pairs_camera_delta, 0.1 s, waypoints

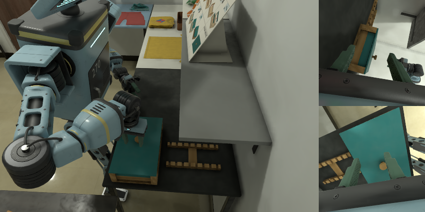R -101 141 851, 2 72 70, -97 -15 18, 50. L -121 -60 1235, 57 68 -46, 7 -60 -80, 69. Base. Camera 910, -3 -72 -70

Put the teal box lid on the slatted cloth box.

R: position x=+0 y=+7 z=-44 rotation rx=-0.5 ry=+2.2 rz=+2.1 | L: position x=+1 y=+0 z=-1 rotation rx=+0.2 ry=+0.2 rz=+0.1 | base forward=+0 left=+0 turn_left=+0.0
